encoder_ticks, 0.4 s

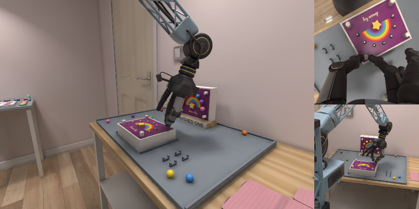R joints 1 61 -10 74 16 65 -89, 779 -64 100, -31 14 -94, 32 95 4, 10, tips 0 -19 176, 30 110 168, 0 14 179, -30 110 168. Torso joints 612. Camera 521 -548 280, 39 90 -22, 92 -40 -1
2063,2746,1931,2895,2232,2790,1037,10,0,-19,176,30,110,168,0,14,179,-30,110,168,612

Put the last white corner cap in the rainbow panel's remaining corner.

2065,2755,1934,2892,2233,2782,1037,0,0,-16,175,30,110,167,0,9,176,-30,110,168,612
